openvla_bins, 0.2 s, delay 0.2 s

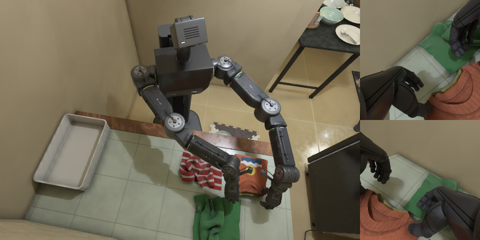R 266 342 936, 31 36 88, -10 93 -34, 37, tips 13 14 105, 17 64 105, 3 64 105, -11 64 102, -24 65 92. L 389 363 929, -7 34 94, 18 -92 34, 36, tips 13 -15 105, 18 -63 105, 3 -64 105, -11 -64 102, -23 -66 92. Base. Camera 1909, 2 -46 -89

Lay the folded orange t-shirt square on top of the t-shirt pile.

127 130 125 128 128 128 116 128 128 128 128 128 128 128 128 128 128 128 128 128 128 128 128 129 126 128 128 128 113 128 128 128 128 128 128 128 128 128 128 128 128 128 128 128 128 128 128
